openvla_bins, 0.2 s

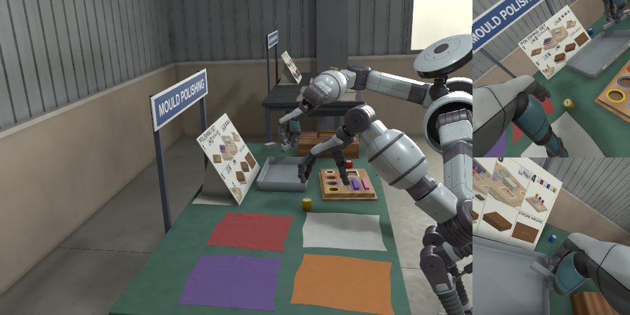R 240 -66 2103, 6 94 32, -83 -14 55, 11, tips 22 41 153, 30 72 154, 6 71 155. L 304 72 1594, 6 95 31, 91 8 -41, 119, tips 21 14 152, 30 -130 154, 6 -130 154. Base. Camera 733, -6 -95 -31

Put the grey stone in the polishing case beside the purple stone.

140 134 108 127 120 125 0 128 128 128 128 128 128 128 128 128 128 128 128 128 128 128 255 128 128 128 128 128 128 128 128 128 128 128 128
